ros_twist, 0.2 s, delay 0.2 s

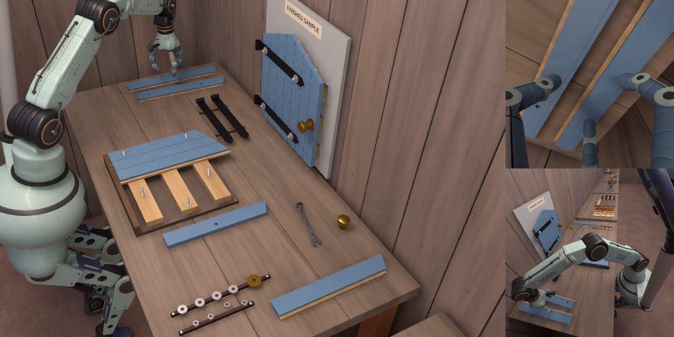R 484 347 75, -1 -6 -100, 2 100 -6, 76, tips 0 -46 146, 40 23 147, -40 23 147. Base. Camera -29 -1363 1070, 35 68 -65, 89 -45 2

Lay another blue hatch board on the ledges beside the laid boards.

twist: {linear: {x: 0.013, y: 0.041, z: -0.047}, angular: {x: -0.02, y: 0.00, z: 0.00}}
gripper: {position: 0.076}
thumb: {thumb_x: 0.000, thumb_y: 0.000, thumb_z: 0.000}
index: {index_x: 0.000, index_y: 0.000, index_z: 0.000}
middle: {middle_x: 0.000, middle_y: 0.000, middle_z: 0.000}
cmd_vel: {linear: {x: 0.000, y: 0.000}, angular: {z: 0.00}}
